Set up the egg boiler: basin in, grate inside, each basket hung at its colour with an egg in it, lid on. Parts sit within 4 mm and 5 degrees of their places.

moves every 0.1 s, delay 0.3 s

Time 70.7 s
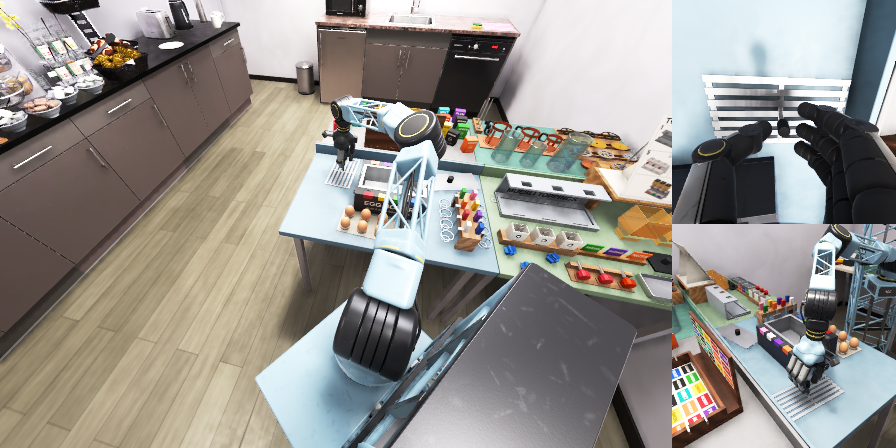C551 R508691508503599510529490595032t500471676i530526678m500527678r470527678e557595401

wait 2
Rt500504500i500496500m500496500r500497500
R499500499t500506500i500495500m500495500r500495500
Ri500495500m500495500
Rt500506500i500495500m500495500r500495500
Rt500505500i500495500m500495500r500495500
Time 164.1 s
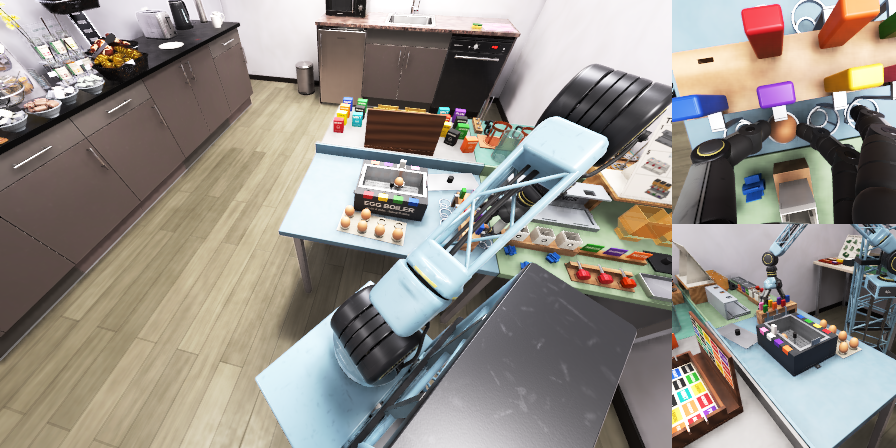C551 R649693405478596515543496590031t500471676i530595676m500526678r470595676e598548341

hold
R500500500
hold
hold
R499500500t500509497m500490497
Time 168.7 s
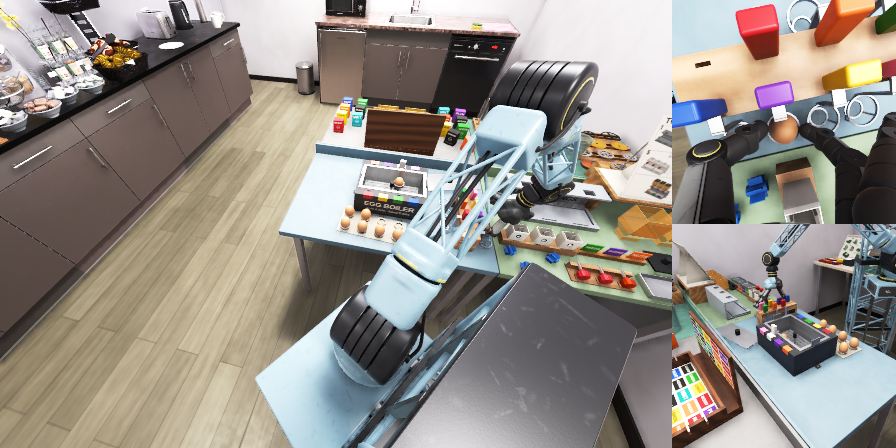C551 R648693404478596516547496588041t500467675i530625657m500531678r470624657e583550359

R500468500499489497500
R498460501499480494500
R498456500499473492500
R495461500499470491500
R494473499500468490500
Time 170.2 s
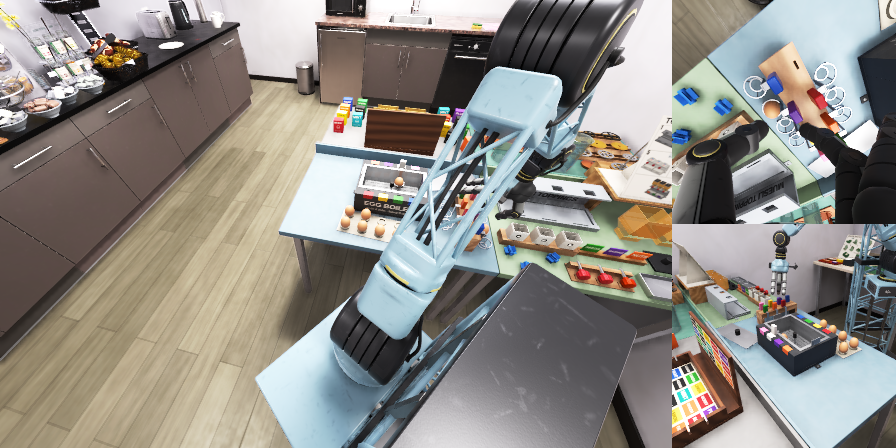C551 R639666402500599517426489566041t500467675i530625657m500531678r470624657e568524336

R494500497506480499500
R496500499504486500500
R498500500502493501500
R499500500
hold
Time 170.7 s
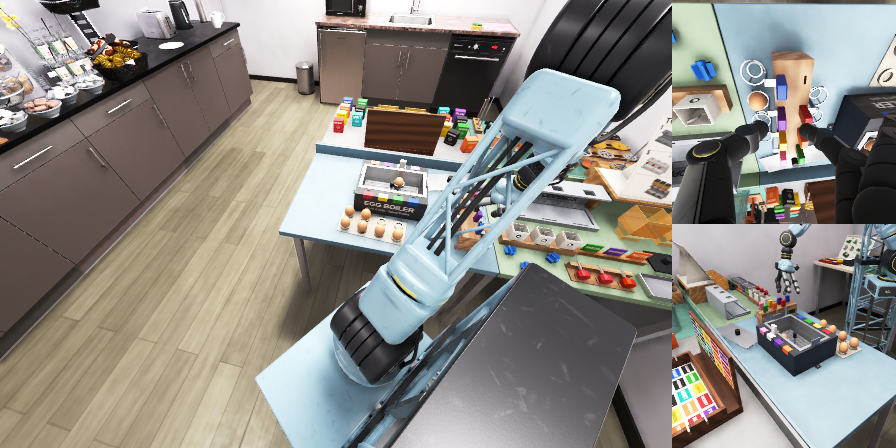C551 R635666401494596529403488523041t500467675i530625657m500531678r470624657e574522325

hold
hold
R502500500498506500500
R503500501496513500500t500502500i500499501m500495499r500498502e488499513
R505499503493520500500t500500501i500500499m500499500r500501500
R507499503491527501500t500501500i500500499m500498500r500499500
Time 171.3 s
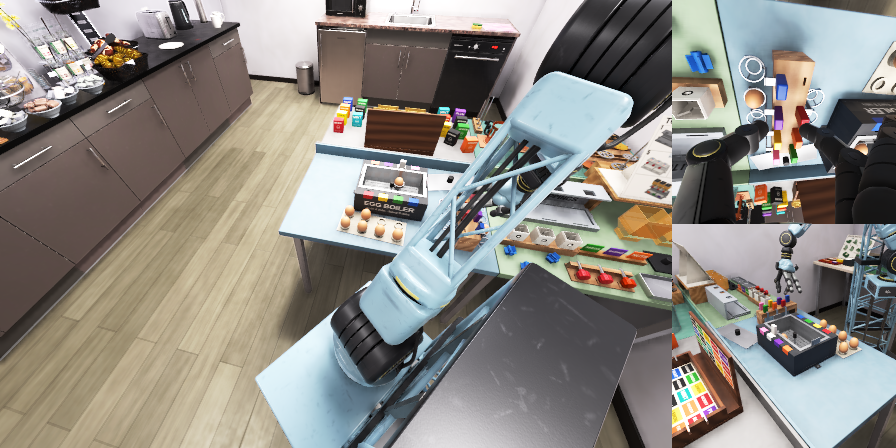C551 R635666401493596529403487522041t500467675i530625657m500531678r470624657e574523326

R508500503490531503500i500501499m500501501r500501499
R509500503489533504500i500505496
R510500504489534506500i500505496r500505496
R510500504490535507500i500503497r500504496
R511500503491535508500r500502498
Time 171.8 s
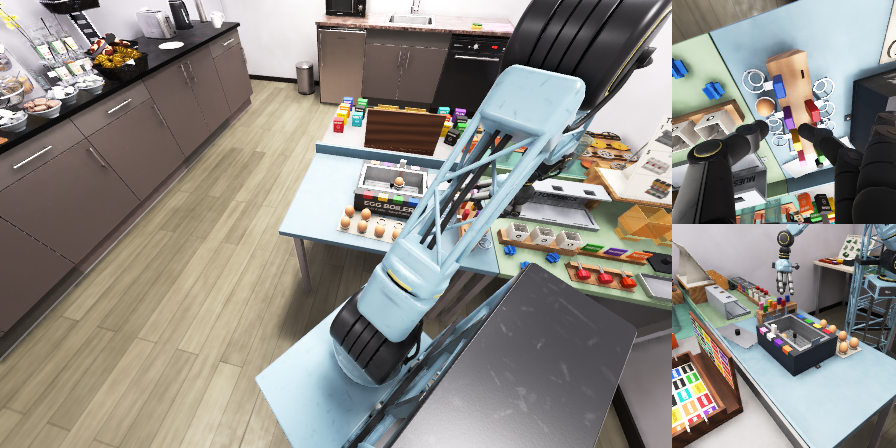C551 R639666402500599516423490563039t500468676i530621660m500530678r470622660e566525339

R511500503492534509500
R512501502494534510500i500503497
R512502502495534511500
R512506501497534512500
R511513501499533512500
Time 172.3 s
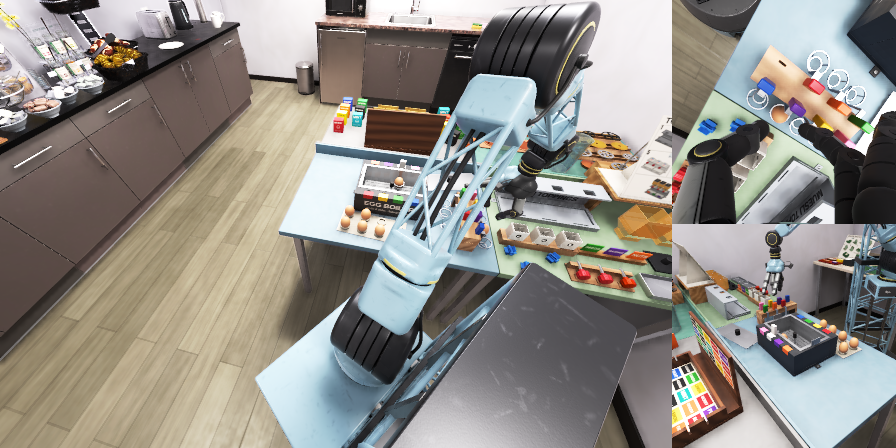C551 R645666403489599501484497599039t500468675i530622659m500530678r470625657e569535353

R509531500500526509500i500503497
R506546500501517506500e522527513
R502544501501508503500
R501531500
R500515499
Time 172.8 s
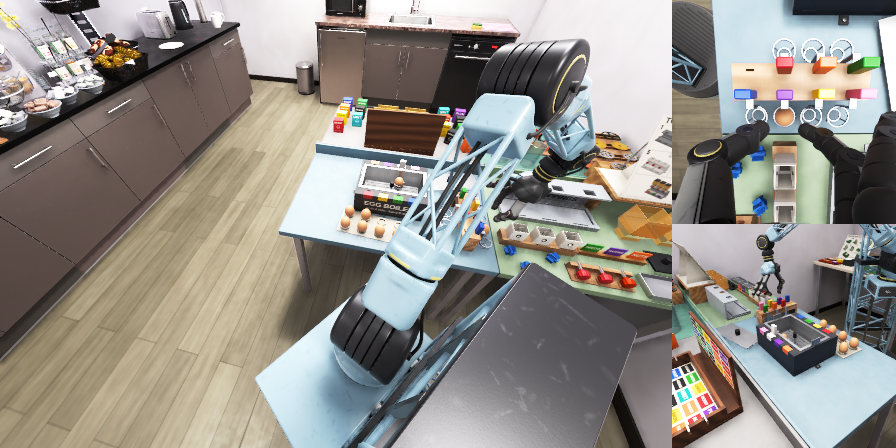C551 R650678404473596508536502593039t500468675i530622659m500530678r470625657e581547359

hold
R499500500500500500500
hold
hold
R499506500500501500500
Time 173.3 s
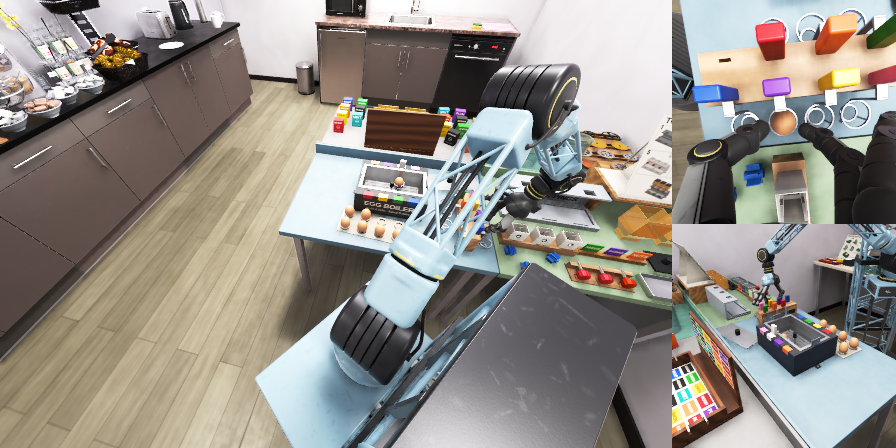C551 R650687404472596509538502593039t500468675i530622659m500530678r470625657e584551361

R497511501
R498514501500501500500
R499512500
R500507499
hold
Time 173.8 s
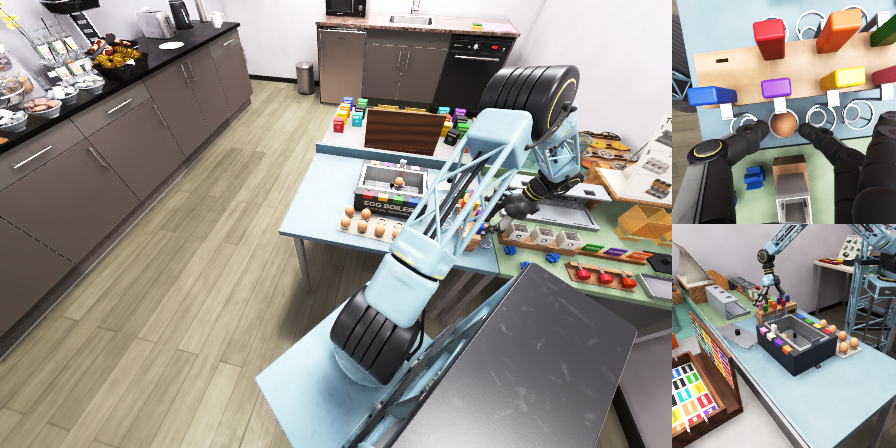C551 R649690405472596510539502592039t500468675i530622659m500530678r470625657e584553362

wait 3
Rt500503501i500502498m500496500
Rt500504501m500494500
hold
Rt500505500i500503497m500499500
Rt500503499m500496499r500499501
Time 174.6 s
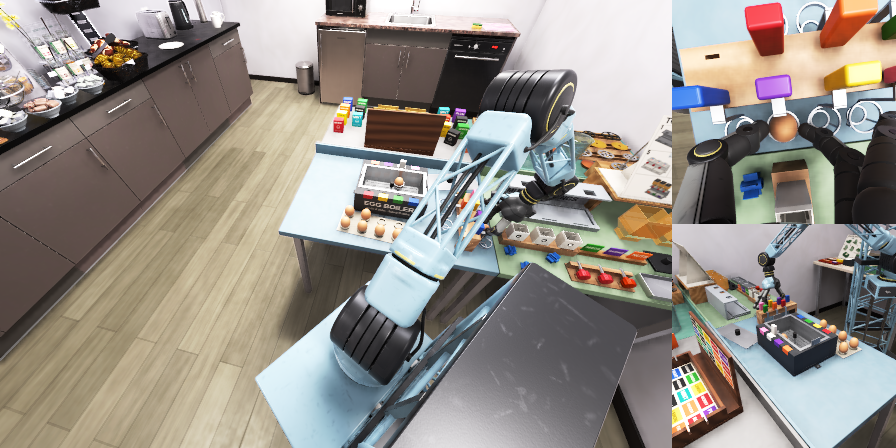C551 R649692405472596510539502592035t500470676i530621660m500527678r470625657e585554363

Rt500505498i500501499m500491497r500495504
Rt500507497i500496503m500486495r500493506
Ri500493505r500493506
Rt500508498i500492506m500487496r500492506
R500499500500500499500i500496503r500492506
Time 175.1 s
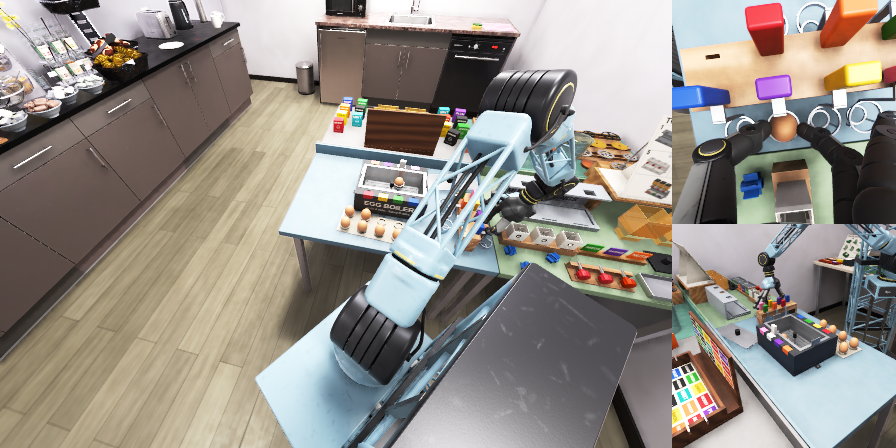C551 R649692405472596510539502592031t500471676i530619662m500526678r470621660e585554363

R499498500500500497500i500499501r500492506
R498497500501500495500r500492505
R497498499501500494500r500492505
R498499499501500494500i500499500r500492505
R498500500500500495500r500492505
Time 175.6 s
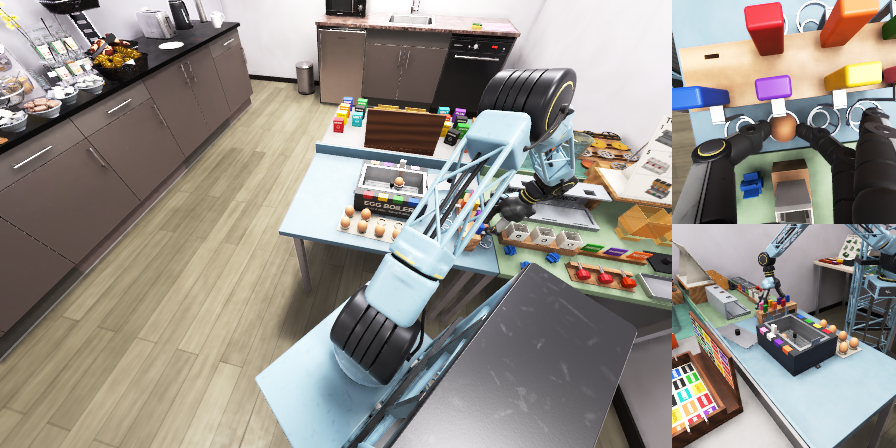C551 R649692405476597510539500592030t500471676i530609670m500525678r470610669e583552362

R499501500
R500501500500497499500i500495503
R500501500500493500500i500493504r500499500
R500501500500492500500
hold
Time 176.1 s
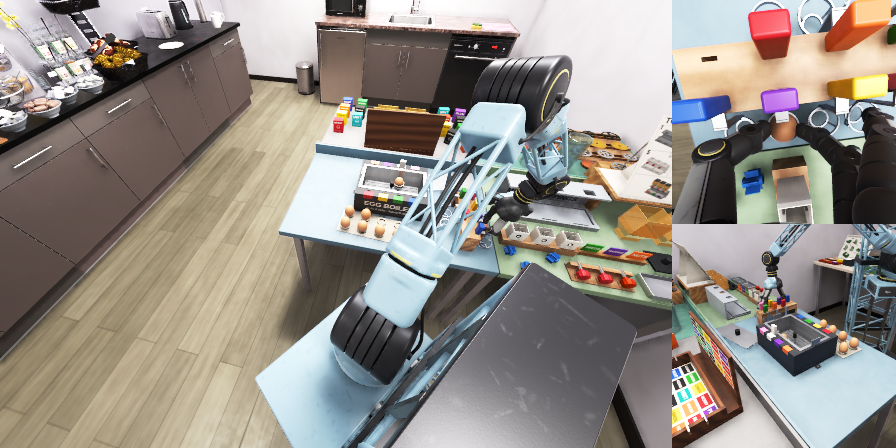C551 R648692404482598511539497592030t500472676i530607670m500525678r470600675e580549362

R500500500500504500500i500497501r500497501
R500500500500515500500
R500501499500516500500i500497501r500496501
R500501499500509500500i500496501r500497501
R500501500500500500500
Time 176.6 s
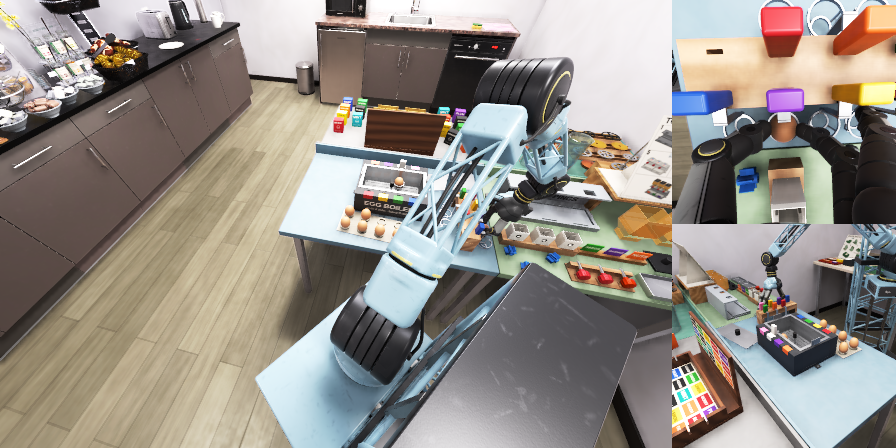C551 R648692405483598511540497591030t500471676i530599675m500525678r470597675e580549362

R500501500500493500500
R500500500500491500500
hold
hold
hold
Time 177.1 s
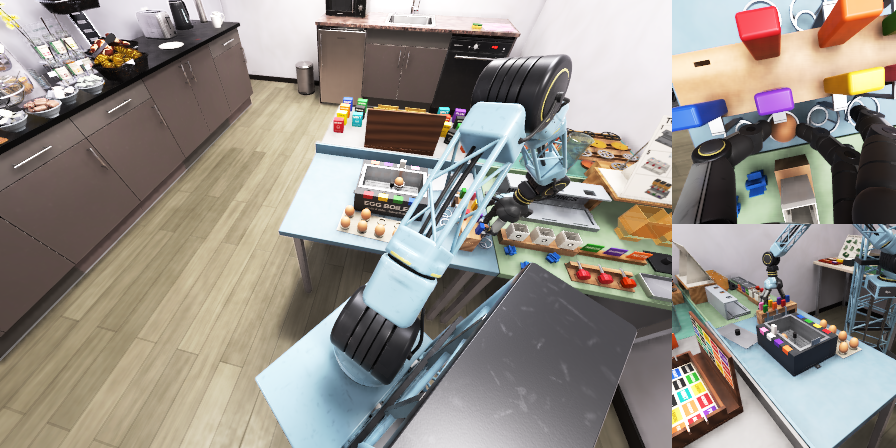C551 R649692404483598511542497591030t500472676i530595676m500525678r470594676e580549362

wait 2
Rt500504499m500494499
Rt500500499m500499500
Rt500499500m500501500
Rt500499500
Rt500499500m500501499
Rt500499500i500502499m500501500r500502499
Rt500495500m500505500
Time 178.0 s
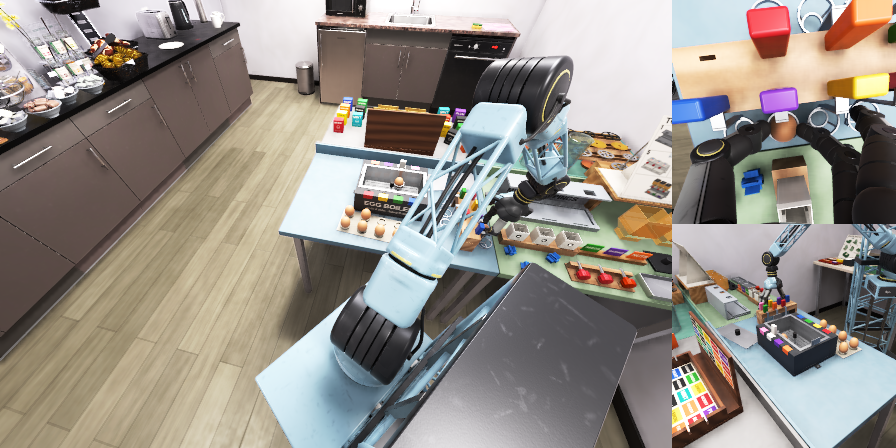C551 R648692405483598511539497592033t500470676i530595676m500527678r470594676e580549362

Rt500495500
Rt500496500i500503499m500503500r500503499
Rt500499500i500515492r500514493
R500495500i500519489r500516491
R499487500t500501500i500519488r500516490
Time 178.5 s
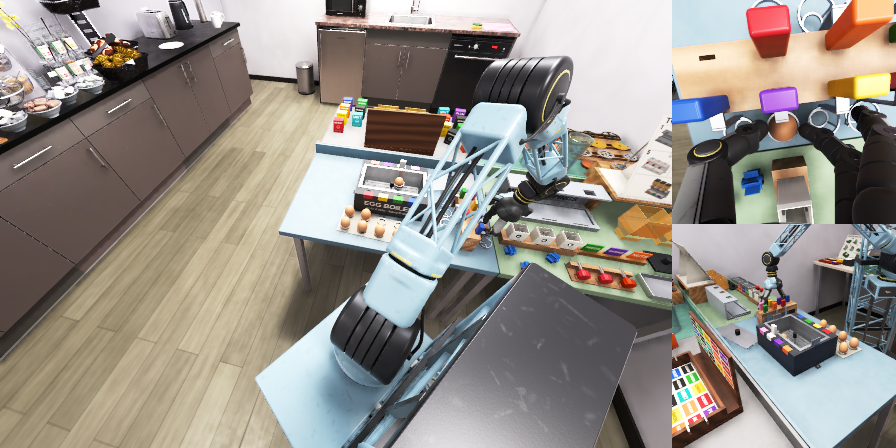C551 R648692404483598511539497592042t500466676i530597675m500531678r470596675e580549362

R499476500500496499500i500515490r500515489
R499466500500490497500i500510493r500512491
R499455500500482495500i500506495r500509493
R498445500499474492500r500505496
R496448500500468491500i500502498
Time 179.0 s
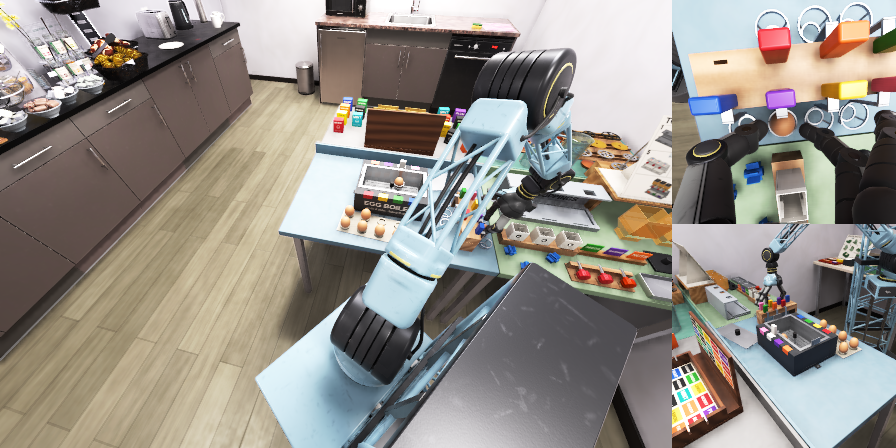C551 R648683405484598510533496594042t500466676i530622660m500531678r470619661e576544359

R492461499501466491500i500504496r500502499e477474481
R490477497503465491500e481477480
R487489497504465491500
R487496495505465492500i500503497
R487499496507465493500r500502498
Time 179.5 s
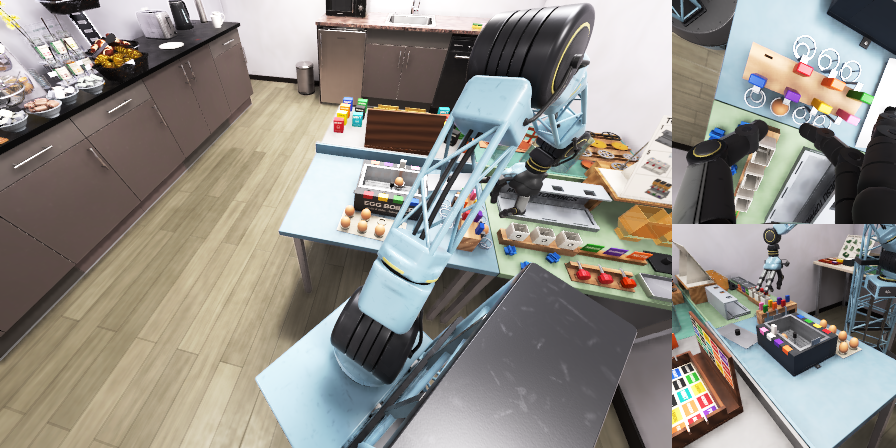C551 R646661404496600507475492596042t500466676i530622660m500531678r470625657e565530349

R487500495508466494500
R487500495508467495500i500503497
R488502496508467496500
R490507497509469497500
R493511497508474498500i500503497
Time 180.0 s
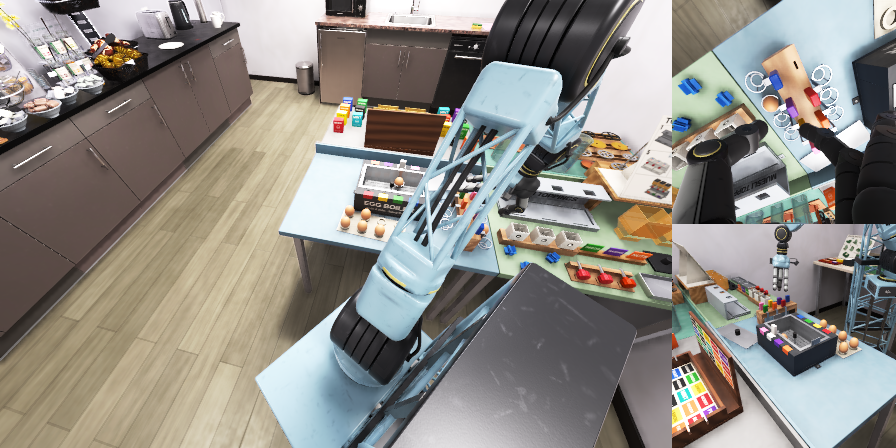C551 R639660402501598519421489560042t500466676i530620661m500531678r470623659e564522335

R496514497506481500500
R498513499504488500500i500503497
Ri500503497
R499501500i500503497
Ri500503497
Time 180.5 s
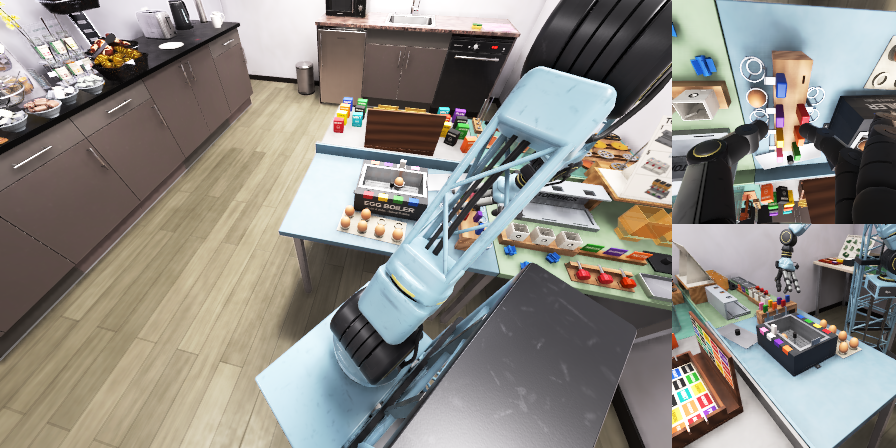C551 R635666401493595530403487519042t500466676i530618663m500531678r470623659e572522326

hold
Ri500505496
hold
hold
R501501502495500501500t500503500i500506494m500497500r500502498
R502503505491500502500t500507500m500494500
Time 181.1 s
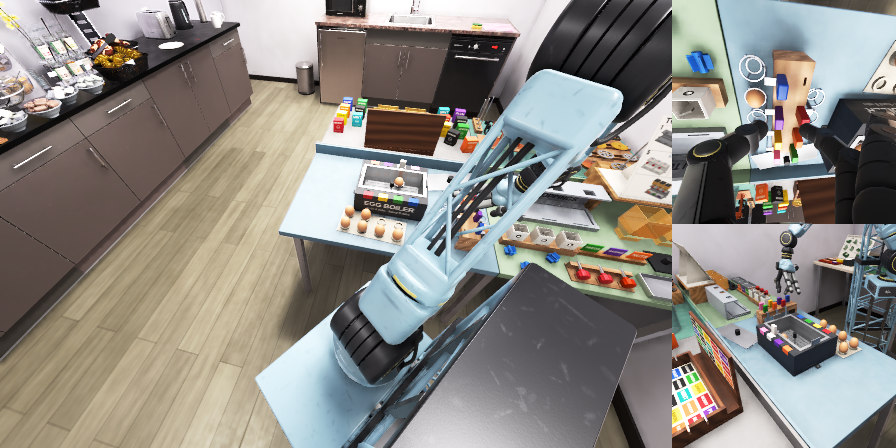C551 R635666401493595530403487519042t500466676i530617664m500531678r470623659e573522326

R503505509488500503500t500510500m500491500
R503504508488500503500t500505500m500495500
R503503508488500503500t500505500m500495500
R503504508487500503500t500502499i500505496m500497499r500502498
R502505508487500503500t500505498i500503498m500493498r500499500
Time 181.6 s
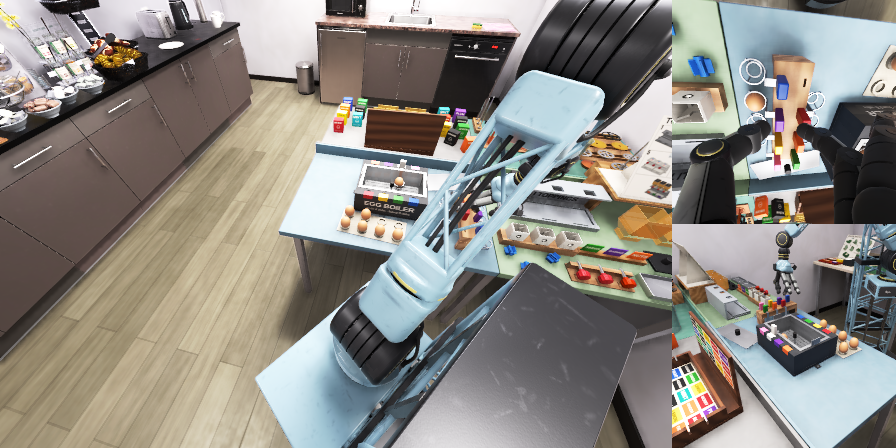C551 R636667403490598517403486521029t500473676i530620661m500525678r470622659e573527336

R502505507488500502500t500501500i500505495m500501500r500503497
R502507505490501502500t500502500i500503497m500497500r500503497
R501512505492501502500t500499501i500503497m500502501r500506495
R501515503t500501500i500501499m500499500
R500514501t500500501i500501499m500501501
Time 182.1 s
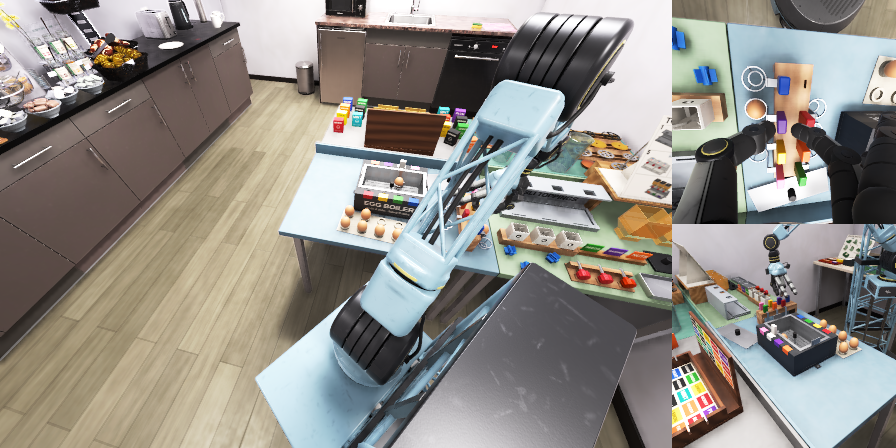C551 R637670407484599494404486525021t500477675i530623658m500520677r470620661e576536349

R500507499
hold
hold
R500500500
hold
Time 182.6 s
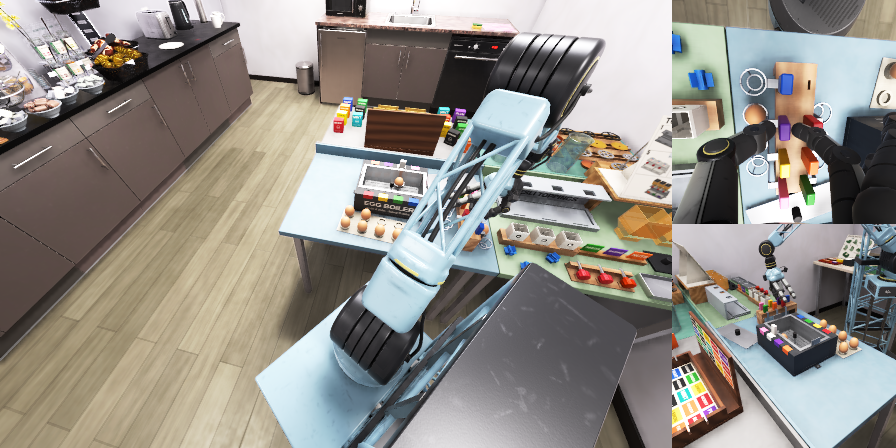C551 R637675407483598490404486526021t500477676i530625657m500521678r470624657e577540353

hold
R499500501t500503500m500498500
Rt500506500m500495500
R499500501m500495500
Rt500506500m500494500
Rt500501500m500498500
Rt500504498i500498502m500495498r500499501
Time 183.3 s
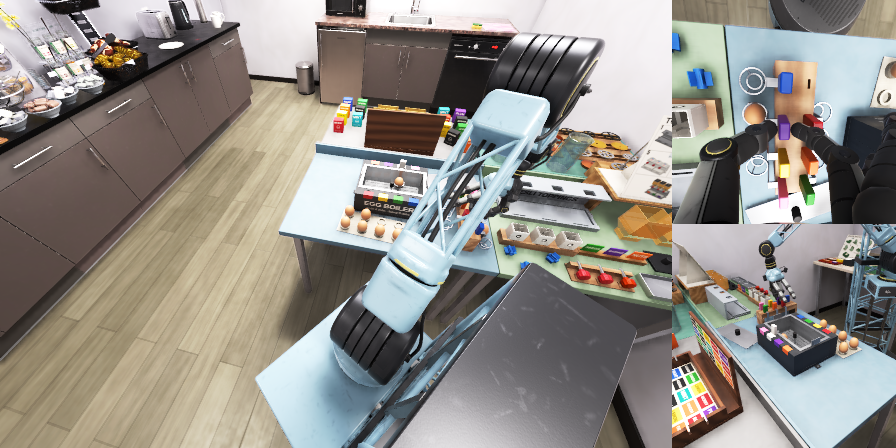C551 R637676408483598490404486526013t500481677i530625657m500517679r470624657e577540353

Ri500494505r500496503
Rt500505498i500493506m500493498r500495504
Ri500492506m500494498r500495504
R500499500i500493505r500493505
Ri500493505r500493505
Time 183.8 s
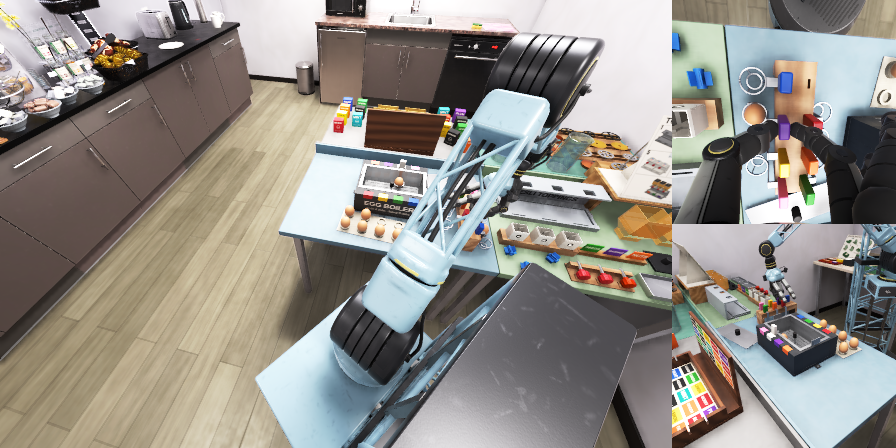C551 R637676408483598490404486526012t500482676i530620661m500517678r470620661e577540353

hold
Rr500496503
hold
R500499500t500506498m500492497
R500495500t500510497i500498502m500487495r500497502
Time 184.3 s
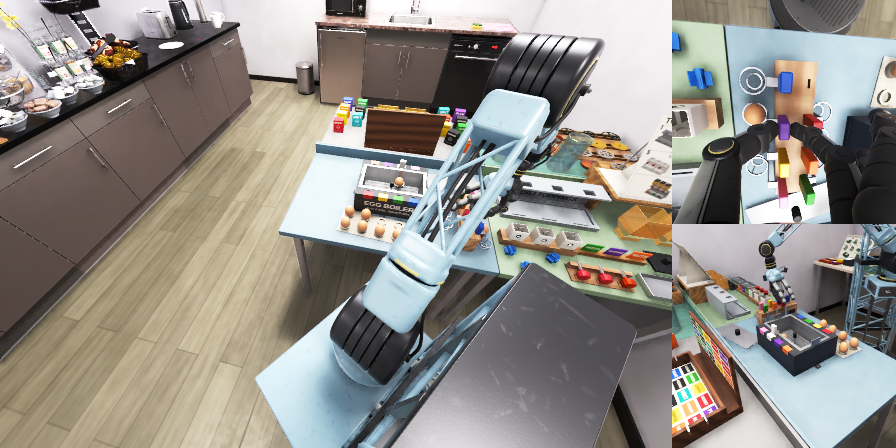C551 R637675408483598490404486526012t500482676i530611667m500516678r470612667e577540353

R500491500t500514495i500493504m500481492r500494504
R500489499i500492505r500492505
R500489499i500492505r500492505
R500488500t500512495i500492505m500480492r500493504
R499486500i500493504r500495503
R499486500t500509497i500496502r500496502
